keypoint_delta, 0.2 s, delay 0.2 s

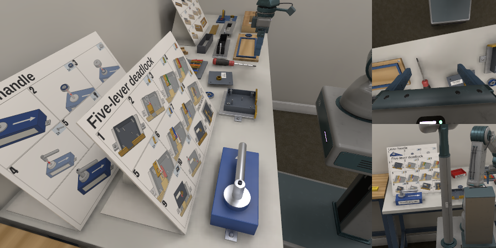R 297 333 898, 0 100 0, -34 0 -94, 110. Base. Camera 452, -1 64 77, 100 2 0

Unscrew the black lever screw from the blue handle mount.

R501499499500501501500501501 B551502554
